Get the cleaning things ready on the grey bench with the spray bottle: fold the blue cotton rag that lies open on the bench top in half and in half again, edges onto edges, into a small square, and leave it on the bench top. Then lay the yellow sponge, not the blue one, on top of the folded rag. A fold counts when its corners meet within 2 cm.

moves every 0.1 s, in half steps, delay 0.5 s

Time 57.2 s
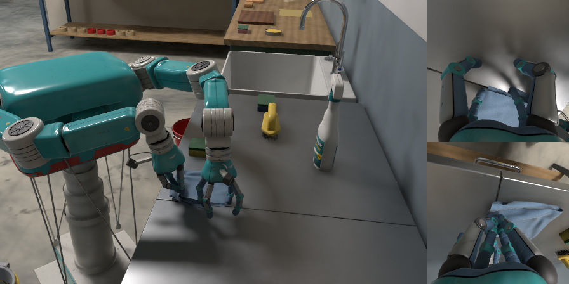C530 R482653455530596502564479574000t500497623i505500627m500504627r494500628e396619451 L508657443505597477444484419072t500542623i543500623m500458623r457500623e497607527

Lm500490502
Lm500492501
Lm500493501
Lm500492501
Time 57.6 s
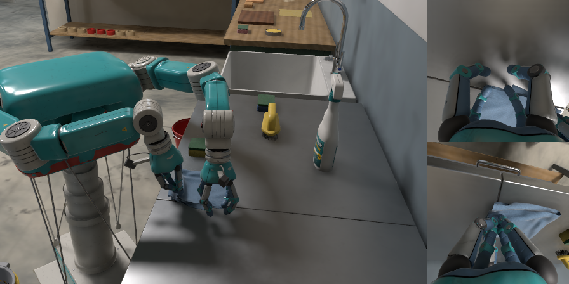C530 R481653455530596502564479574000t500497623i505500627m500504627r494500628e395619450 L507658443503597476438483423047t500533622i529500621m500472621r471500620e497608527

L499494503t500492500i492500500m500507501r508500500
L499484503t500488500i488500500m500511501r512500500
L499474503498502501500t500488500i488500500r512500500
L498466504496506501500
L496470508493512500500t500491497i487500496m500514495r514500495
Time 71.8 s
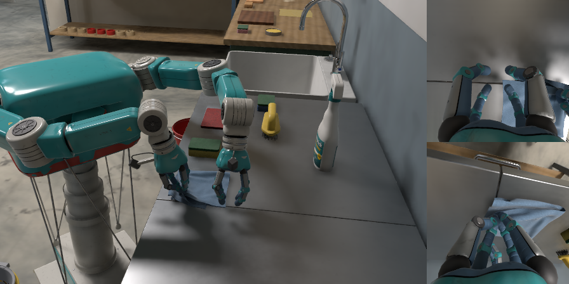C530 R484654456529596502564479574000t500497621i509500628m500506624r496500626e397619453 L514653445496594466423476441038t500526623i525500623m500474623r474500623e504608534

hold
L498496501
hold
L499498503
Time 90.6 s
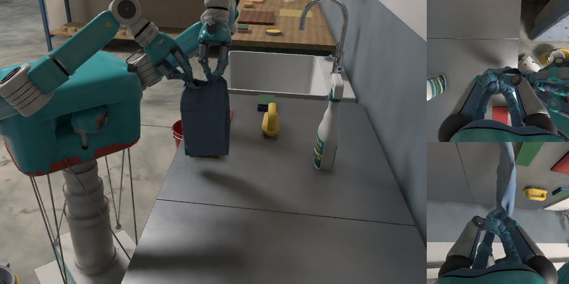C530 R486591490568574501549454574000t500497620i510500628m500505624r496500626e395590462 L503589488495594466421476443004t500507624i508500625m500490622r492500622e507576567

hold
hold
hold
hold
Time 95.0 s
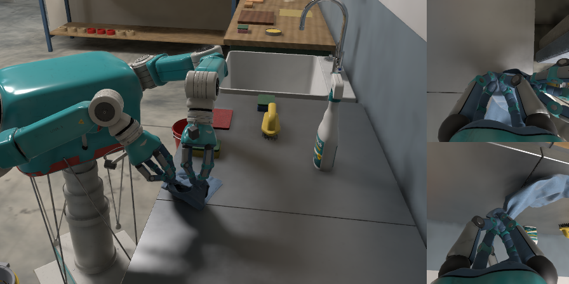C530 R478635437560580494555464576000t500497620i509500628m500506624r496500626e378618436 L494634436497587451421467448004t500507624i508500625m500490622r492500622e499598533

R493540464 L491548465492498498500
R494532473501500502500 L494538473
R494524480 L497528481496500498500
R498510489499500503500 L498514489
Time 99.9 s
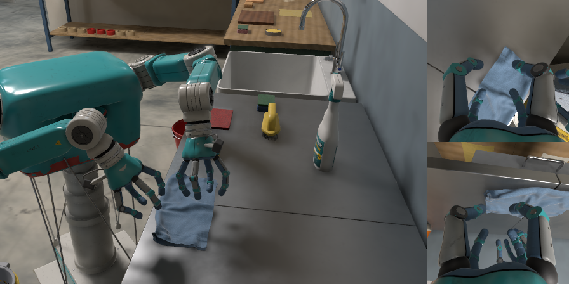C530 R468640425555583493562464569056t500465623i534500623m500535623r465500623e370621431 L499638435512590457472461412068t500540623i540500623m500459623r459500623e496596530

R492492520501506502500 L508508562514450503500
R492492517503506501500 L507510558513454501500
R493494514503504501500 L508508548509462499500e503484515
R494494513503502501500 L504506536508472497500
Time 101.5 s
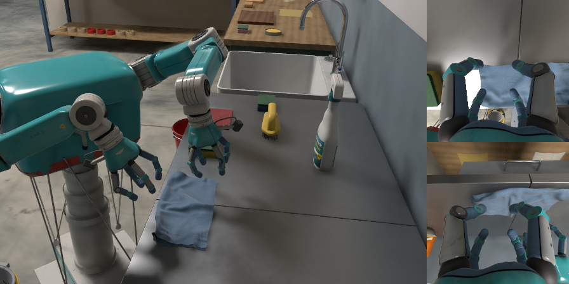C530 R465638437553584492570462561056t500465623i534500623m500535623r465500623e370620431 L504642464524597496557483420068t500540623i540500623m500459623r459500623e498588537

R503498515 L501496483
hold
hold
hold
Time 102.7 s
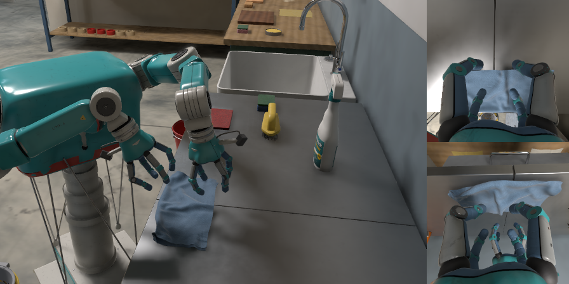C530 R473638445553584491571462560056t500465623i534500623m500535623r465500623e378619436 L506643450525597497561482423068t500540623i540500623m500459623r459500623e487596524

R528524470 L510514519
R520518480499502498500 L506510513500496500500
R512508490
L498498504
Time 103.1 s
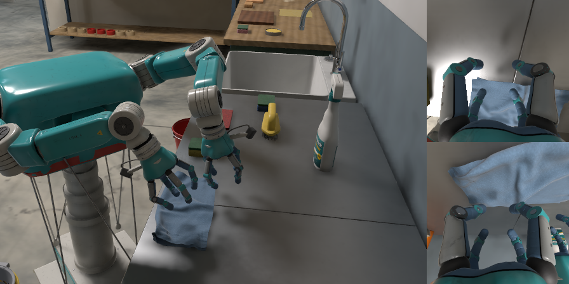C530 R487642431554584489572461557056t500465623i534500623m500535623r465500623e389618444 L513647463527596501572481433068t500540623i540500623m500459623r459500623e497592534

R498496501
L498496501
R498500501 L498498501
R498510501 L496506501
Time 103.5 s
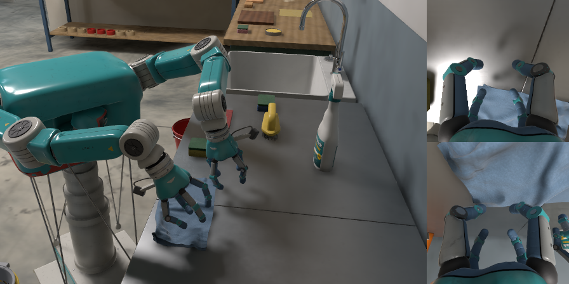C530 R494649424555583488573460556056t500465623i534500623m500535623r465500623e397619452 L516651467528596503575480437068t500540623i540500623m500459623r459500623e501593537

R498520501 L496514501
R498526501 L496520501
R499526503 L498522501
R499522503 L498518501
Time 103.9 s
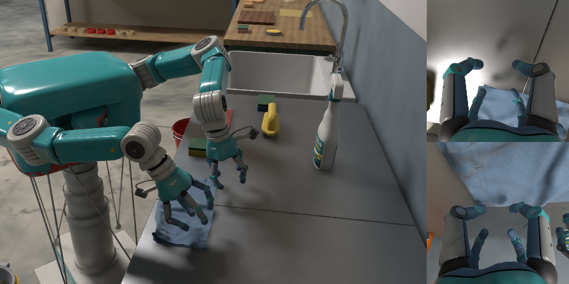C530 R495649424555583488573460556056t500465623i534500623m500535623r465500623e398618454 L516651467527596503575480437068t500540623i540500623m500459623r459500623e501593538

R499514503 L499514503
R498508501
hold
Ri501500501 L501502504
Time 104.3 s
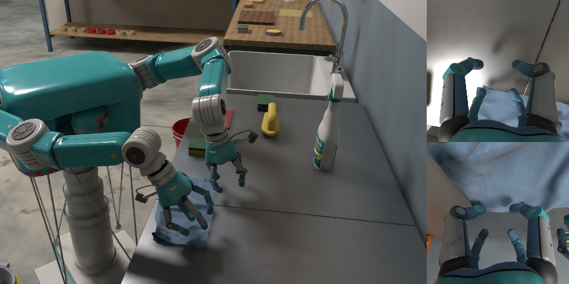C530 R495653423555583488573460556056t500465623i534500623m500535623r465500623e397621452 L515654467527596503575481437068t500540623i540500623m500459623r459500623e501594537

Rt500498501 L501502509
Ri502500501 L502502513m500499501r501500500
Rt500497501 L502502518
Rt500496501i503500501 L503502519
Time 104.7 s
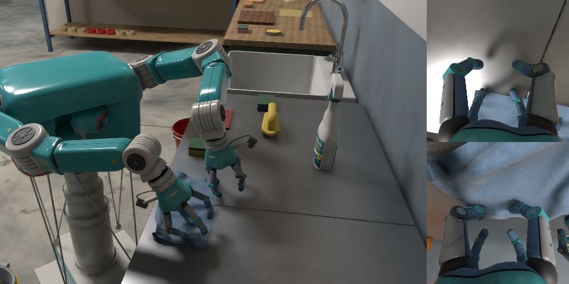C530 R495656424555583488573460556055t500467623i534500623m500535623r465500623e397623452 L515657467527596503575480437067t500540623i540500623m500460623r459500623e502595537

L503500519
Ri504500501 L500500519m500497501
Rt500495501 L502500518m500496501
Rt500495502 L502500513
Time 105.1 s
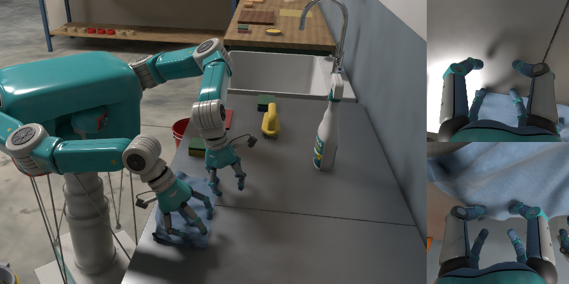C530 R494657424555583488573460556054t500468622i533500623m500535623r465500623e397623452 L515658469527596503575481437066t500540623i540500623m500461623r460500623e503595538

Ri504500501 L502500511m500495501
R500502500t500495502i504500501 L502492506r499500500
R500498500 L501482504m500494501
R498486501 L501470502m500497500
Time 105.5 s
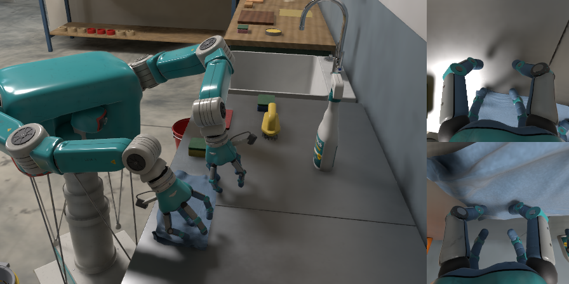C530 R494656424555583488573460556054t500467623i533500623m500535623r465500623e397623452 L515658472527596503575481437065t500540623i540500623m500462623r460500623e505594542

R498472501 L498462501m500501499
R498460501t500499500i499500500 L498460501e489478502
R499458503t500502499 L498462501m500502499e489480502
R498472501t500503498i498500499 L498478501
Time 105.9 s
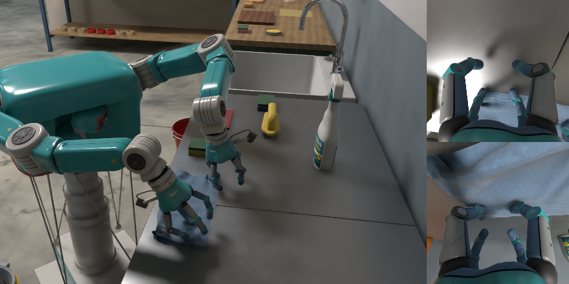C530 R495656424555583488573460556055t500466623i534500623m500535623r465500623e397623452 L515657474527596503575481437067t500540623i540500623m500460624r460500623e505593543

Rt500503499 L498492501m500501500
R498496501
hold
hold
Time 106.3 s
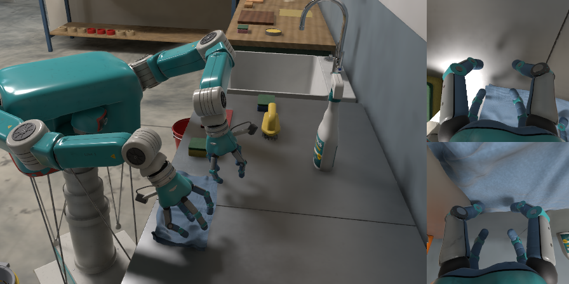C530 R495652424555583488573460556059t500462625i537500624m500535623r465500623e398620453 L515651474527596503575481437068t500540623i540500623m500458623r460500623e504589544

R484486513499498498500 L498490501
R466474528499496496500e446508437 L497484499
R446464538498496494500 L491478494500502500500
R437460549498494494500 L487474487500504500500
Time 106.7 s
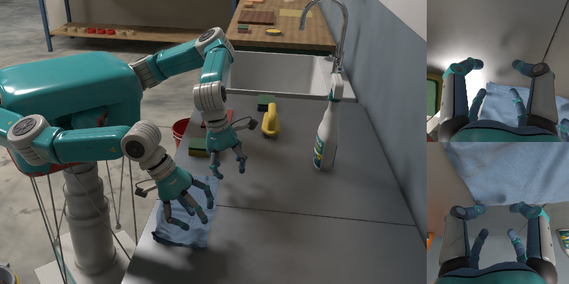C530 R495648424555583488573460556056t500466623i535500623m500535623r465500623e398618454 L515648474527596503575481437067t500540623i540500623m500460623r460500623e503588544

R432458557500492493500 L480470480499506498500
R429460559500490493500 L471468471499508498500
R427472560499490491500 L459466455499510498500
R430486558499492491500 L451468444501512497500
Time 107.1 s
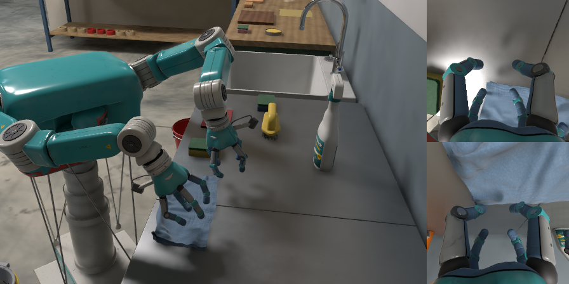C530 R491646426556582488571459557056t500466623i535500623m500535623r465500623e392619447 L515647474527596503575481437067t500540623i540500623m500460623r460500623e503588544

R444496546498494494500 L446474440501514497500
R460498534499494496500 L446478440499514498500
R473500525 L453484447499512498500
R482502517 L457488454499510498500
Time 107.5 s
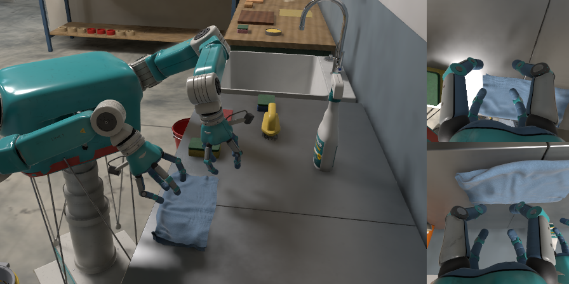C530 R477637437561578490566456561056t500466623i535500623m500535623r465500623e377621435 L511641470528596502572480434067t500540623i540500623m500460623r460500623e499586541

R489504512499498498500 L466490463499508498500
R491504508 L472492473499506498500
R493500504 L483494485
L495496496
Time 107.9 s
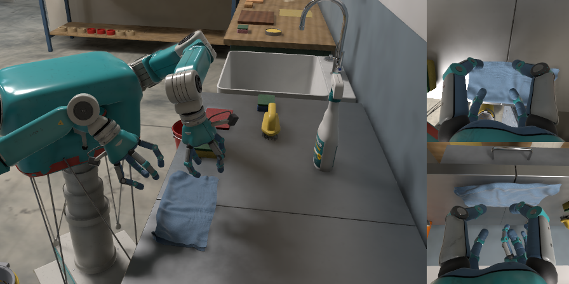C530 R465636447566575492561453564056t500466623i535500623m500535623r465500623e366624429 L500636456529596499565479427067t500540623i540500623m500460623r460500623e488588529

hold
hold
R521506498501500502500 L513512498500502500500
R544516497 L529528497
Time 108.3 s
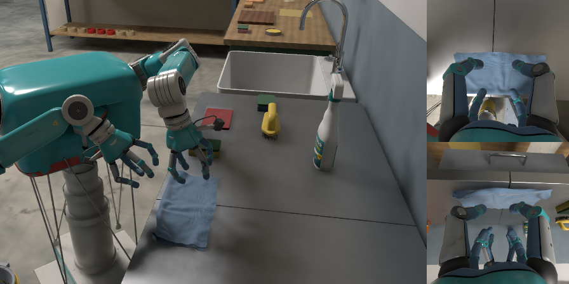C530 R462637449567574493559453565056t500466623i535500623m500535623r465500623e364625428 L493634448530595497561478423067t500540623i540500623m500460623r460500623e478591521

R560528494501502504500 L543546496500502500500
R562536492 L540556495
R550544496499502503500 L531560496
R535548498 L522558497499502498500
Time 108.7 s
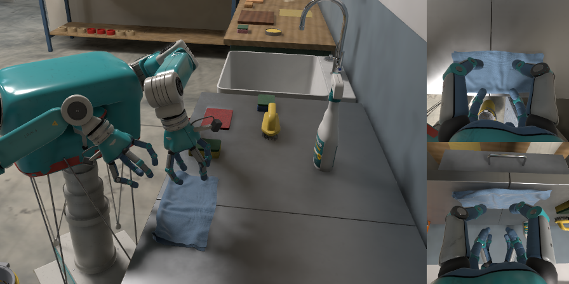C530 R462637449567574493559453565056t500466623i535500623m500535623r465500623e364625428 L492634447530595497560478423067t500540623i540500623m500460623r460500623e477591520

R521546498 L512552499
R509540499 L504544502500500500500
R503530501e497510499 L501530502
R501522502e497508499 L501520502
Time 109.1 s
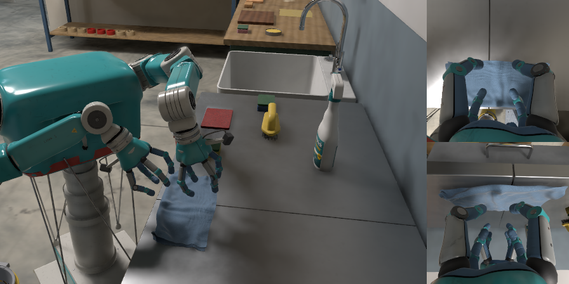C530 R473644448565576493561454564056t500466623i535500623m500535623r465500623e373627432 L500643446530595497559479422067t500540623i540500623m500460623r460500623e481597520

R498512501 L498508501
Rt500498500i501500501
Lm500498501
Rt500495501i503500502 Lr499500501
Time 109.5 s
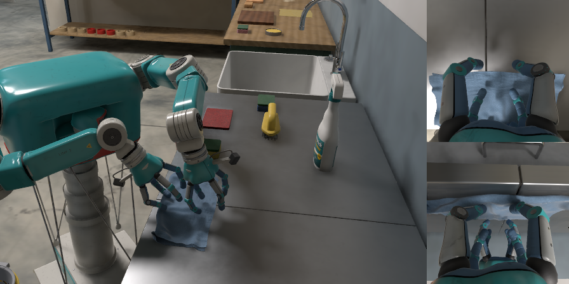C530 R479654447564576493562454564056t500466623i535500623m500535623r465500623e376632435 L504655445531595496558478422067t500540623i540500623m500460623r460500623e484602519

Ri505500502
Rt500494502 Lm500497501
Rt500500501i499500501m500497500r504500500 Lt500496500i496500500m500503501r503500501
Rt500502501i497500501m500496501r505500500 L497508499t500495500i495500500m500504500r505500500
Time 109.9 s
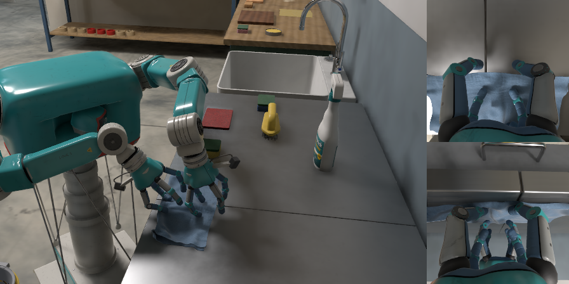C530 R479656447565576492562454564053t500469622i531500622m500535623r465500623e376632435 L504657445530595496558478422065t500540623i540500623m500461622r461500622e485603519

R497510499t500503501i496500501 L496508501
Rt500503501i496500500m500496500r505500500 L496508501t500495500i495500500m500504500r505500500
R496508501t500503501i497500501m500495500r505500500 L496506501t500495500i495500500m500503501r504500501
Rt500503501i497500501m500494500 L496506501t500495500i495500500m500503501r503500501
R496508501t500503501i497500501r505500500 L494506502t500495500i495500500m500502501r503500501
Rt500503501i497500501m500495500r505500500 Lt500495500i495500500m500503501r503500501
R496506501t500503501i497500501m500494500 L494506502t500495500i495500500m500502501r503500501
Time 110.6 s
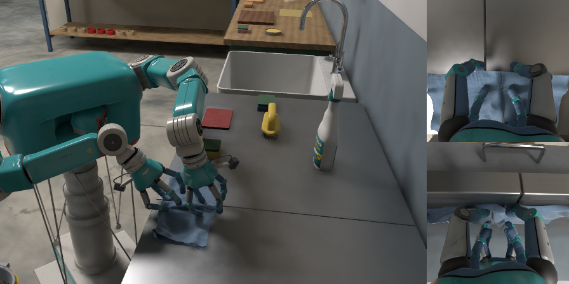C530 R479657447564576492562454564045t500474622i526500622m500532623r470500623e376633434 L503658445530595496559478422056t500536623i536500623m500466622r466500622e485603519

R496506501t500503501i497500501m500494500r505500500 L494506502t500495500i495500500m500502501r503500501
R496508501t500503501i497500501m500494500r505500500 L494504502t500495500i495500500m500502501r503500501
Rt500503501i497500501m500494500r505500500 L495504503t500495500i495500500m500501502r502500501
R497506502t500503501i497500501m500494500r505500500 L494504502t500495500i495500500m500502502r502500501
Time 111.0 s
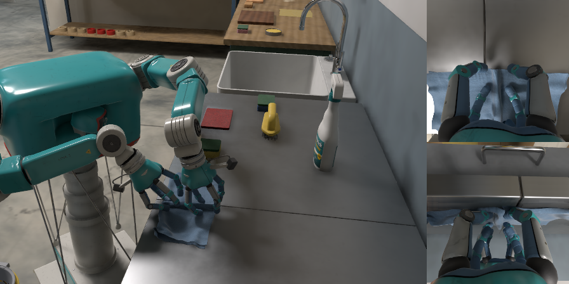C530 R478657447564576492562454564033t500480622i520500622m500526623r475500623e375633434 L502658445530595496558478422044t500530623i531500623m500472622r472500622e485603519

R497506502t500503501i497500501m500494500r505500500 L494504502t500495500i495500500m500502501r502500501
R496508501t500504501i496500501m500494500r505500500 L494506502t500495500i495500500m500502501r503500501
R496508501t500504501i496500501m500494500r505500500 L494504502t500495500i495500500m500502501r502500501
R496508501t500505500i496500500m500494499r505500500 L494504502t500495500i495500500r502500501
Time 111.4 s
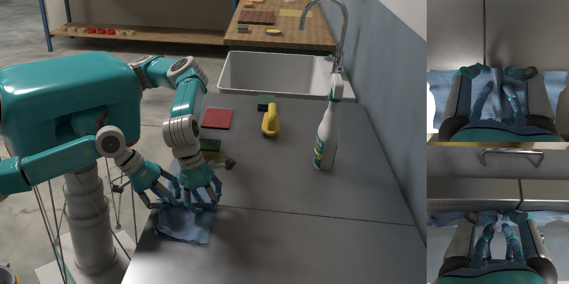C530 R477658447565576492562454564021t500486622i514500622m500520623r480500623e375634434 L501658446530595496558478422033t500524623i525500623m500477622r478500622e485603520

R496510501t500501500i494500500m500494500r505500500 L494504502t500495500i495500500m500501502r502500501
R494512499t500501499i493500499m500494499r505500500 L494504502t500495500i495500500m500501502r502500502
Ri498500499m500494500r506500500 L494504502t500495500i495500500m500501502r502500502
Rm500493500r506500500 L493506500t500495500i495500500m500502501r502500501
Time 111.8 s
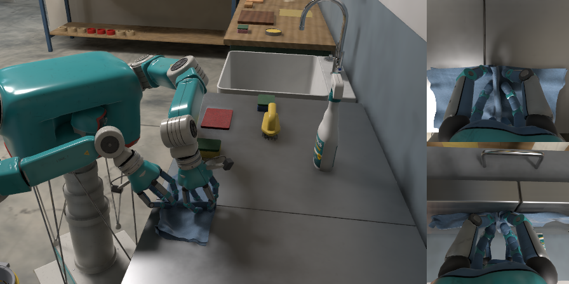C530 R477658448565576492561454564011t500490623i510500623m500514624r485500623e374634434 L500659446531595496558478422022t500518623i520500623m500482621r483500622e485603520

Rm500492501r507500499 Lt500495500i495500500m500502501r503500501
R497512499m500490499r510500500 L494506502t500495500i494500500m500502501r503500501
Rm500493498r511500499 Lt500494499i493500499m500502501r503500501
Rt500502499i497500499m500492497r513500498 Lt500493499i492500499m500503501r500500501
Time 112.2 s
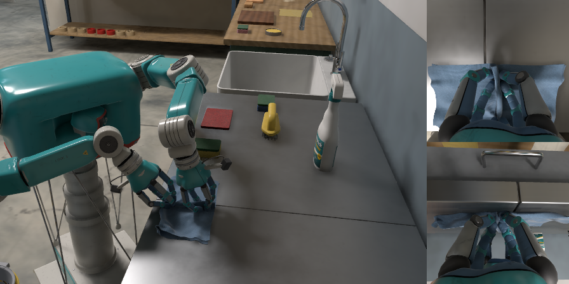C530 R476658448565575492561454564006t500490624i509500625m500509624r489500624e373634433 L499659446531595496558478422012t500512623i515500623m500487622r487500622e485602520

Rt500515491i479500486m500473483r527500480 Lt500497498i491500498m500504500r499500500
Rt500526481i465500469m500457463r540500459 Lt500495497i493500497m500502499r503500499
Rt500533471i458500453m500451444r545500441 Lt500482489i475500484m500520488r521500487
Rt500532472i458500455m500453446r545500444 Lt500470478i461500465m500534471r536500470
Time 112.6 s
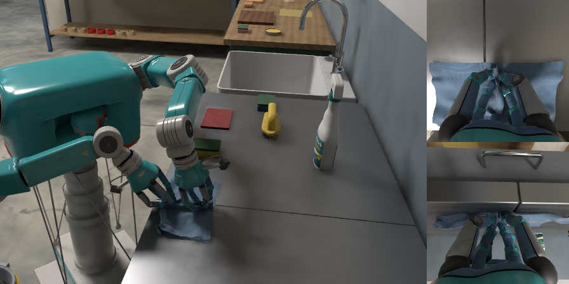C530 R476658448565575492561454564004t500490624i509500624m500507628r490500628e373634433 L498659446531595496558477422006t500509624i512500625m500489623r490500623e485602520

Rr542500449 Lt500464468i455500449m500541457r542500455
Li456500451
Lm500540458r541500456
hold
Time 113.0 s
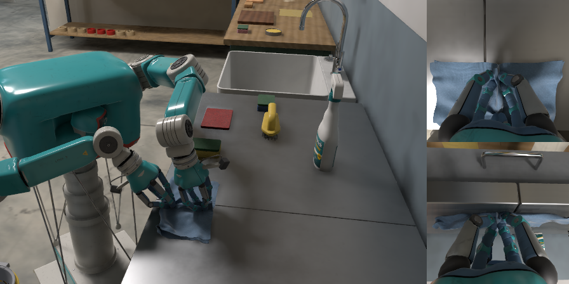C530 R476658448565575492561454564000t500491623i508500623m500503626r494500625e373634433 L498659446531595496558477422006t500509625i511500626m500489623r490500623e485602520

hold
R499496498 L500490500
R499478498 L500470500
R501450497 L499444498498500501500t500466469
R501428497 L500426500
R504416495501498502500 L502416499494500502500
R508414490i460500456 L504416492491500504500
R511414488499498503500 L508414490489500505500
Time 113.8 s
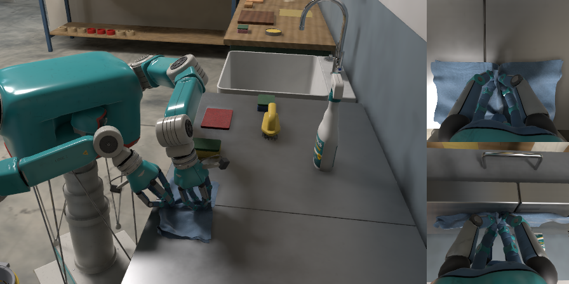C530 R476658448564576493562454564000t500491623i507500623m500503626r494500625e373634433 L498658446531595496558478422003t500507624i509500625m500490622r492500623e484602520

R512418485499496503500 L508418487486500504500
R514428481499496503500 L512430485482498505500
R516444477499496503500 L515446483478498507500
R518468476501494504500 L518470481477498508500
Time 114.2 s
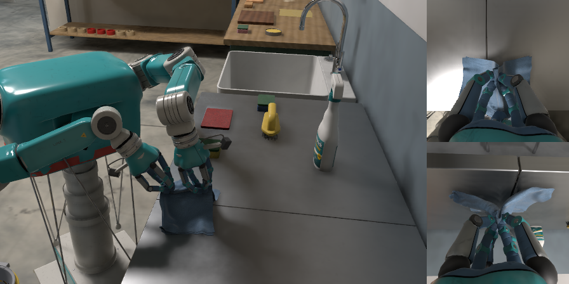C530 R477643446564577493562454564000t500491623i507500623m500503626r494500625e376626434 L498642445529595493559476423003t500507624i509500624m500490622r492500623e482596521

R518490476501494504500 L517490479479498509500
R511498483 L510500486487498506500
hold
hold
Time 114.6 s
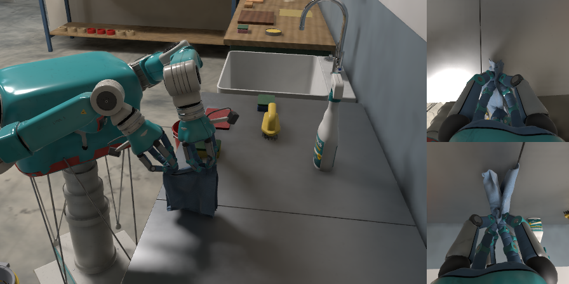C530 R480627442562578495561456566000t500491623i507500623m500503626r494500625e380616438 L500626442526595482561470426003t500507624i509500624m500490622r492500623e479592521

hold
hold
hold
R498498501
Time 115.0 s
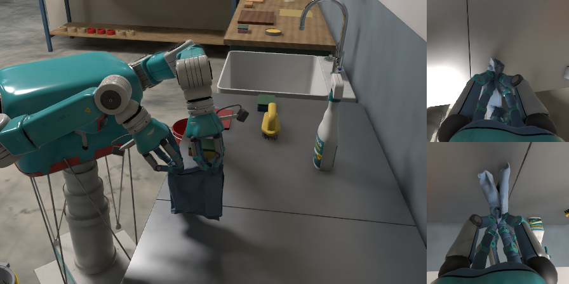C530 R483625438560580497560457567000t500491623i507500622m500503626r494500625e385612441 L504625438521593471563464431003t500506624i509500624m500490622r492500623e482591523

hold
hold
hold
hold
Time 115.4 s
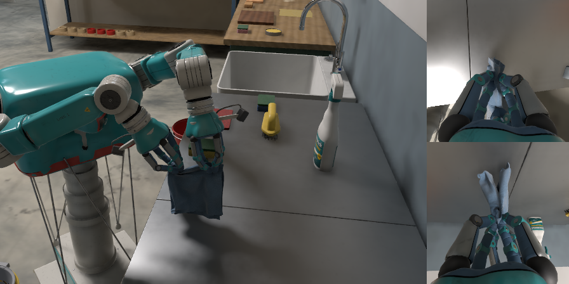C530 R483625438560580497560457567000t500491623i507500622m500503626r494500625e385612441 L503624438521593471563464431003t500506624i509500624m500490622r492500623e482591523

hold
hold
Ri460500457
hold
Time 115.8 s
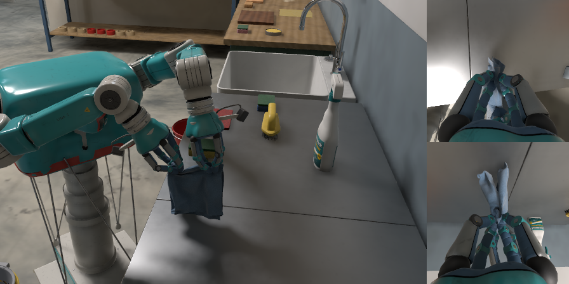C530 R483625438560580497560457567000t500491623i507500622m500503626r494500625e385612441 L503624438521593471563464431003t500506624i509500624m500490622r492500623e482591523

hold
hold
hold
hold
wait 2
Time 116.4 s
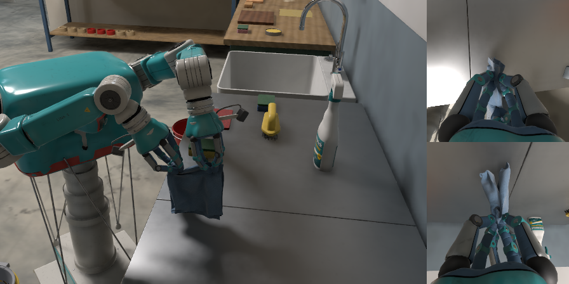C530 R483625438560580497560457567000t500491623i507500622m500503626r494500625e385612441 L503624438521593471563464431003t500506624i509500624m500490622r492500623e482591523

hold
hold
R501512523496500501500 L502512521512500507500
R502528547492502503500 L503526541523500513500
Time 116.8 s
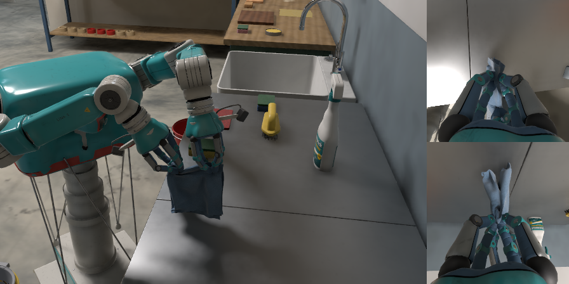C530 R483625438560580497560457567000t500490623i507500622m500503626r494500625e385612441 L503624438521593471563464431003t500506624i509500624m500490622r492500623e482591523

R504538557491504504500 L505536552520500513500
R503538558489504505500 L504536557514500510500
R502538561487504506500e514504510 L505536562506500508500e569486560
R503540563488504508500e517500515 L504538560499500506500
R504538560488504508500 L504538560493502504500
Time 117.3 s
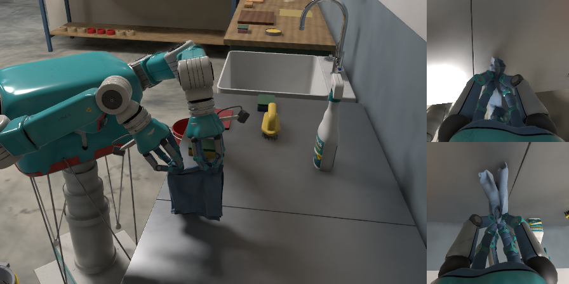C530 R483627441560580495560459568000t500490623i506500622m500503626r494500625e385612441 L504627441518595477564470429003t500506624i509500624m500490622r492500623e483592523

R504538560487504506500 L504538560490502507500
R504540560489504505500 L505540562487500506500
R502538561489504505500 L504538560485500503500
R502538561490504507500 L502538561485502503500
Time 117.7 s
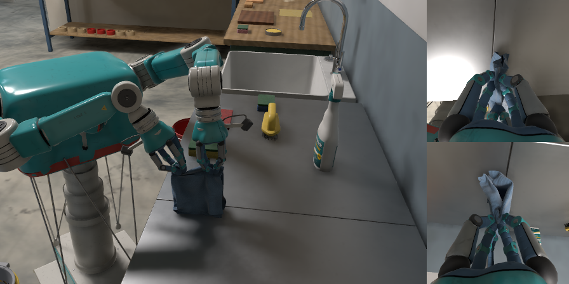C530 R484636453557581486564467569000t500490623i506500622m500503626r494500625e387615442 L505636453511598484566481427003t500506624i509500624m500490622r492500623e493591531

R504538560491504508500 L502538561486502504500
R503536555495504511500 L504536560488502503500
R504532553500502514500 L503534555489500502500
R503526544505500516500 L503526544491500501500
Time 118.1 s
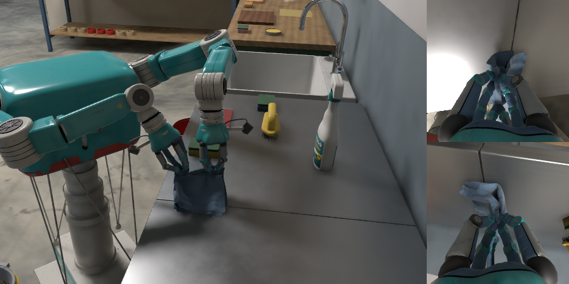C530 R485645466552582478568476570000t500490623i506500622m500503626r495500625e392616447 L505645465508597476566477429003t500506624i509500624m500490622r492500623e507590548

R502518532508500516500 L503518534494500502500
R501508516507500510500r542500450 L500510519
hold
R498498501501500502500
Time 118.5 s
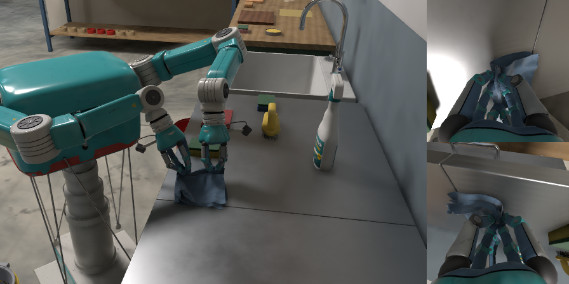C530 R486654478546584472571484569000t500490623i506500622m500503626r495500624e399618454 L506654478505594466566471431003t500506624i509500624m500490622r492500623e515592564

hold
hold
hold
hold
